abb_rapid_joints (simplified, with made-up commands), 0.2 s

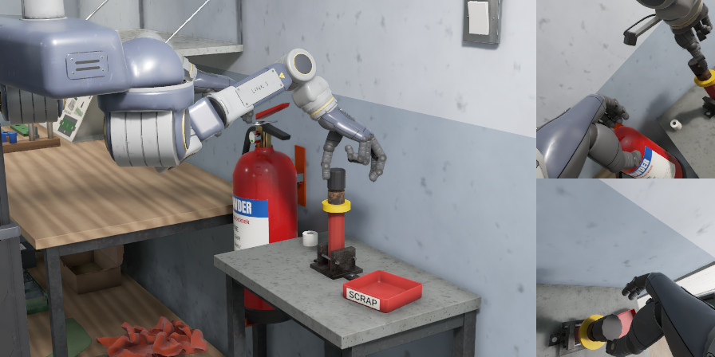R joints -52 77 59 54 -86 -80 44, 629 -16 208, 0 0 -100, 77 -64 0, 75, tips 15 -3 124, 23 87 126, 6 87 126, -9 41 65, -21 39 59. L joints 71 82 -75 116 56 -61 32, 526 248 283, 34 2 -94, -91 24 -33, 56, tips 15 -12 124, 21 -82 125, 4 -82 125, -12 -83 122, -27 -85 109. Torso joints 560. Base. Camera -450 -1202 620, 57 78 -25, 80 -60 -2
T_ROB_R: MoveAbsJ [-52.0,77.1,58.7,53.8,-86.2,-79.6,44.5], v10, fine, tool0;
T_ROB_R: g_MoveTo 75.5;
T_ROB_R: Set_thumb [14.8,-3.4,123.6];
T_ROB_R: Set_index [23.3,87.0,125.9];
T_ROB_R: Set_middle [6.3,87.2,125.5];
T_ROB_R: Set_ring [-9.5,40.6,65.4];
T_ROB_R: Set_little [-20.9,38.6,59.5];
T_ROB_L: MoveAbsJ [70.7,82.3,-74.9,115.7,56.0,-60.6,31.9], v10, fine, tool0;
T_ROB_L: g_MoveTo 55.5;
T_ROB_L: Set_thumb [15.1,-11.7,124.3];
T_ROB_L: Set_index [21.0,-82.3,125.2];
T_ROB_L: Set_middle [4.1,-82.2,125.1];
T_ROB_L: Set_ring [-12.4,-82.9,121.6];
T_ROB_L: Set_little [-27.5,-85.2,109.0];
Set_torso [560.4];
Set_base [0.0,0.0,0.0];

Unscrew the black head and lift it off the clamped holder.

T_ROB_R: MoveAbsJ [-49.3,77.7,58.4,51.3,-86.9,-80.2,46.9], v100, fine, tool0;
T_ROB_R: g_MoveTo 67.5;
T_ROB_R: Set_thumb [10.8,5.6,123.6];
T_ROB_R: Set_middle [5.7,87.4,125.5];
T_ROB_R: Set_ring [-9.5,40.7,64.9];
T_ROB_R: Set_little [-21.5,38.7,59.0];
T_ROB_L: MoveAbsJ [70.6,82.3,-74.9,115.5,56.0,-60.5,31.8], v10, fine, tool0;
T_ROB_L: g_MoveTo 55.8;
T_ROB_L: Set_thumb [14.5,-11.1,124.6];
T_ROB_L: Set_index [21.0,-82.5,125.2];
T_ROB_L: Set_middle [4.1,-82.4,125.2];
T_ROB_L: Set_ring [-12.5,-83.2,121.6];
Set_base [-0.1,-0.1,0.0];
